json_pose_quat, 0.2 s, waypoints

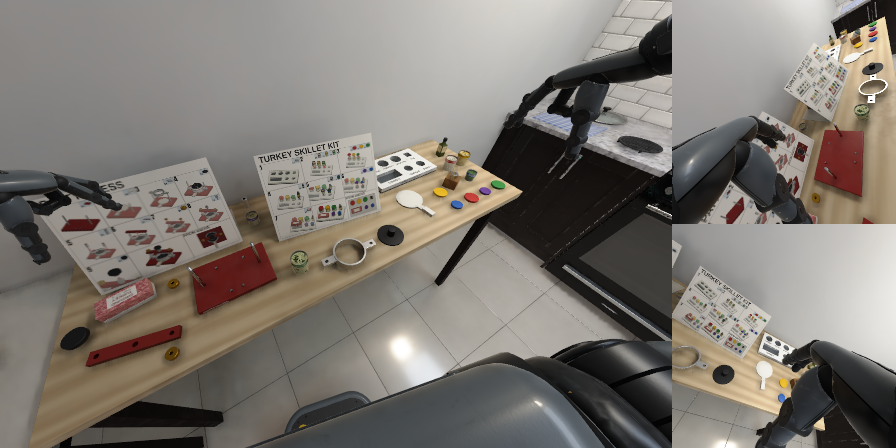R 402 -477 458, 0 0 -100, 100 0 0, 96, tips 17 -13 122, 29 106 123, 6 107 125, -13 41 67. L 484 334 362, 1 -1 -100, -87 49 -2, 96, tips 17 13 122, 29 -106 123, 6 -107 125, -13 -40 67. Base. Camera 126 -21 647, 65 -18 -74, -27 -96 0
{"right": {"position": [0.402, -0.477, 0.458], "rotation": [0.000, -0.707, -0.707, 0.000], "gripper": 0.096, "thumb": [0.017, -0.013, 0.122], "index": [0.029, 0.106, 0.123], "middle": [0.006, 0.107, 0.125], "ring": [-0.013, 0.041, 0.067]}, "left": {"position": [0.484, 0.334, 0.362], "rotation": [0.003, -0.506, 0.862, -0.008], "gripper": 0.096, "thumb": [0.017, 0.013, 0.122], "index": [0.029, -0.106, 0.123], "middle": [0.006, -0.107, 0.125], "ring": [-0.013, -0.040, 0.067]}, "base": [0.000, 0.000, 0.000]}

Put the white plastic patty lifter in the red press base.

{"right": {"position": [0.401, -0.479, 0.458]}, "left": {"position": [0.483, 0.332, 0.362], "rotation": [0.009, -0.505, 0.863, -0.005]}, "base": [0.000, 0.000, -0.364]}
